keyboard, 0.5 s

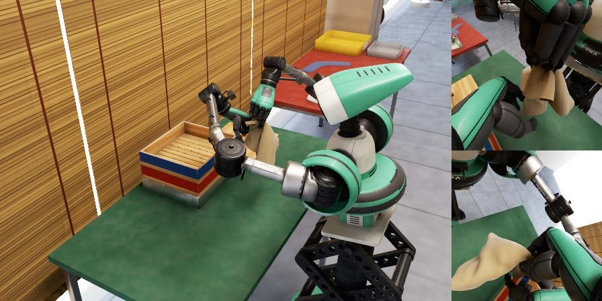R 118 744 1433, -26 96 4, -14 0 -99, 0, tips 15 40 123, 17 56 125, 7 45 63, -10 43 56, -22 42 51. L 70 817 1445, 21 88 -43, -79 -10 -60, 16, tips 15 -25 124, 15 -69 125, 6 -43 74, -10 -40 66, -22 -39 60. Base. Camera 1095, 0 51 86, 100 1 0

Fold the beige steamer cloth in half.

L> x11 thumb 0 -6 0 index 0 8 0
